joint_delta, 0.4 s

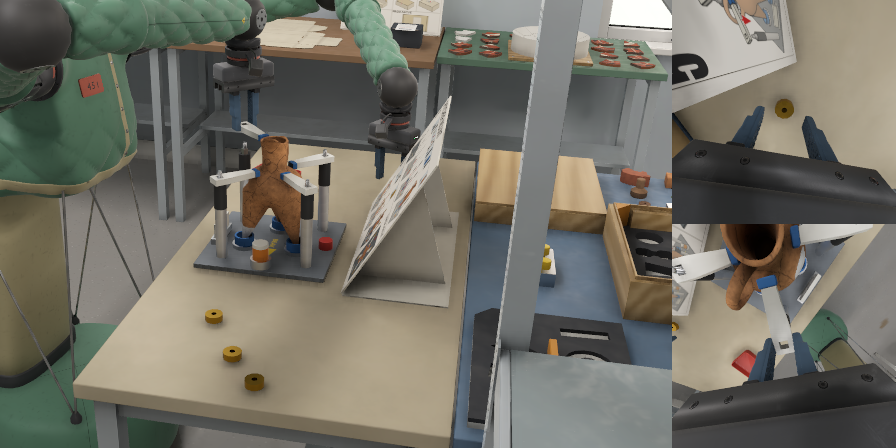R joints 120 46 -105 131 110 -82 119, 550 -119 226, 0 0 -100, -61 -79 0, 25. L joints 104 39 -113 101 98 -74 130, 792 156 48, 0 0 -100, -94 33 0, 54. Torso joints 530. Camera 1192 -1593 752, -26 87 -42, 95 30 3

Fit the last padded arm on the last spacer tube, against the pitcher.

R485500492507479510507475
